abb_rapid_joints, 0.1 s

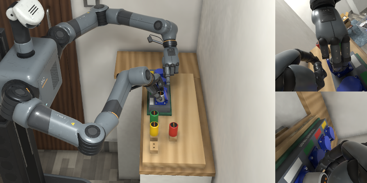R joints 70 29 -67 102 55 -53 -16, 561 163 110, 51 4 -86, -9 100 -1, 28, tips 16 23 124, 25 68 125, 6 68 124, -14 43 56. L joints 56 78 -46 94 125 -65 -54, 592 252 144, 7 -14 -99, -25 96 -15, 0, tips 35 -77 95, 29 -110 121, 6 -40 64, -13 -38 59. Torso joints 640. Base. Camera 647 -1120 1175, -11 77 -63, 99 15 1
T_ROB_R: MoveAbsJ [70.3,28.7,-66.7,102.0,55.2,-52.9,-15.9], vmax, fine, tool0;
T_ROB_R: g_MoveTo 28.1;
T_ROB_R: Set_thumb [16.3,23.1,123.6];
T_ROB_R: Set_index [25.4,67.7,124.6];
T_ROB_R: Set_middle [5.6,67.7,124.5];
T_ROB_R: Set_ring [-13.6,43.2,56.0];
T_ROB_L: MoveAbsJ [56.1,78.3,-46.1,94.4,124.8,-65.1,-53.9], vmax, fine, tool0;
T_ROB_L: g_MoveTo 0.0;
T_ROB_L: Set_thumb [35.1,-77.4,94.7];
T_ROB_L: Set_index [29.5,-109.7,120.5];
T_ROB_L: Set_middle [5.6,-40.2,64.4];
T_ROB_L: Set_ring [-13.0,-37.7,59.4];
Set_torso [640.1];
Set_base [0.0,0.0,0.0];

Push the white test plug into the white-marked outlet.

T_ROB_R: MoveAbsJ [69.6,28.0,-67.6,100.4,55.4,-52.0,-17.0], vmax, fine, tool0;
T_ROB_R: g_MoveTo 13.6;
T_ROB_R: Set_thumb [22.3,63.4,106.8];
T_ROB_R: Set_index [23.6,46.1,117.3];
T_ROB_R: Set_middle [5.6,47.4,115.7];
T_ROB_R: Set_ring [-13.4,42.7,56.3];
T_ROB_L: MoveAbsJ [57.5,84.5,-49.0,101.4,121.5,-58.9,-46.4], vmax, fine, tool0;
T_ROB_L: Set_thumb [35.7,-77.4,94.9];
T_ROB_L: Set_index [29.5,-110.5,120.6];
T_ROB_L: Set_middle [5.6,-40.2,65.1];
T_ROB_L: Set_ring [-12.5,-37.7,60.0];
Set_torso [636.7];
